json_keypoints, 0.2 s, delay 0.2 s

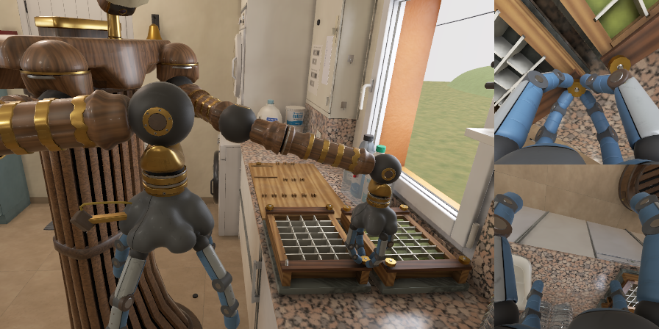R 615 -469 323, 0 0 -100, 0 100 0, 195, tips 0 -110 179, 109 0 179, 0 109 179, -109 0 179. L 865 102 113, -1 0 -100, 81 59 -1, 23, tips 0 21 178, 21 0 179, 0 -21 179, -21 0 179. Base. Camera 895 -789 697, -41 84 -35, 89 45 4
{"right": {"points": [615.5, -469.3, 443.2, 615.2, -576.9, 323.1, 615.4, -361.5, 323.3], "thumb": [0.0, -109.6, 178.9], "index": [109.4, 0.0, 179.0], "middle": [0.0, 109.4, 179.0], "ring": [-109.4, 0.0, 179.0]}, "left": {"points": [865.9, 102.7, 232.7, 882.3, 115.0, 112.6, 847.9, 90.0, 112.8], "thumb": [0.0, 21.0, 178.1], "index": [20.8, -0.1, 178.8], "middle": [0.3, -21.1, 178.8], "ring": [-21.1, 0.4, 178.7]}, "base": [0.0, 0.0, 0.000]}

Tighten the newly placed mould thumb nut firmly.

{"right": {"points": [615.5, -469.3, 443.0, 615.4, -577.0, 323.0, 615.5, -361.6, 323.0]}, "left": {"points": [865.8, 103.1, 233.7, 881.6, 116.0, 113.6, 849.0, 90.2, 113.8], "thumb": [0.0, 22.0, 178.1], "index": [21.9, -0.1, 178.8], "middle": [0.3, -22.3, 178.8], "ring": [-22.3, 0.3, 178.8]}}
